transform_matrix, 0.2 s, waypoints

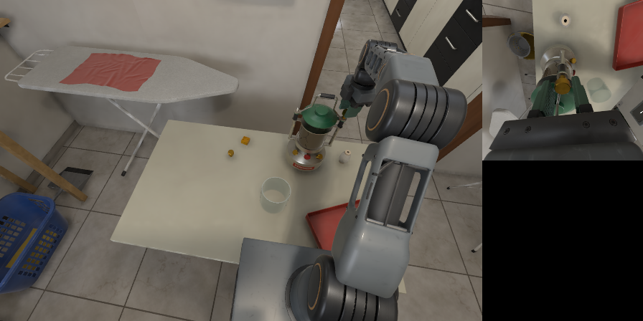R 615 -92 295, 0 0 -100, -95 -32 0, 32. Base. Camera 11 177 812, 56 8 -83, 15 -99 0
matrix: 0.320 -0.947 -0.002 0.615 -0.947 -0.320 0.000 -0.092 0.000 0.002 -1.000 0.295; gripper: 0.032
base: 0.000 0.000 0.000

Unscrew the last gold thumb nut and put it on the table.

matrix: -0.179 -0.984 -0.002 0.615 -0.984 0.179 0.001 -0.092 0.000 0.002 -1.000 0.293
